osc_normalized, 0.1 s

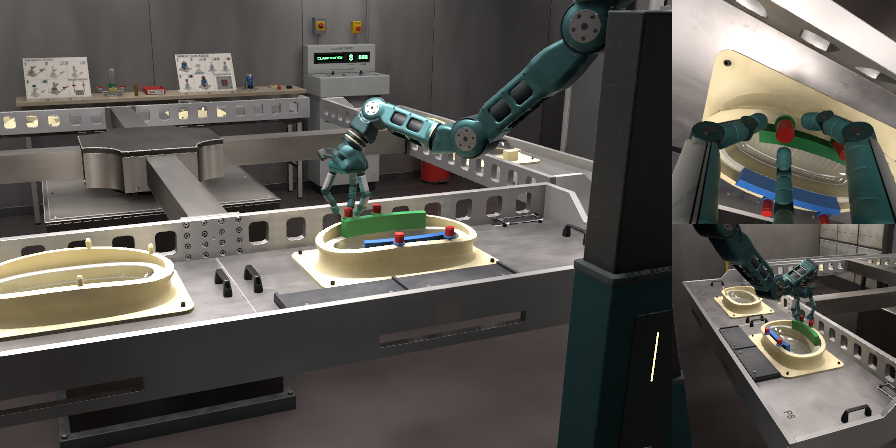R 519 336 1026, 1 1 -100, -9 -100 -1, 44, tips 0 -30 152, 27 15 152, -26 15 152. Base. Camera -1135 1013 1523, 89 -35 -29, -36 -93 0

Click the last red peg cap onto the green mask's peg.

[0.009, -0.001, 0.043, 0.059, -0.068, 0.007, 0.40, 0.000, 0.000, 0.000, 0.000, 0.000, 0.000, 0.000, 0.000, 0.000, 0.000, 0.000, 0.000]
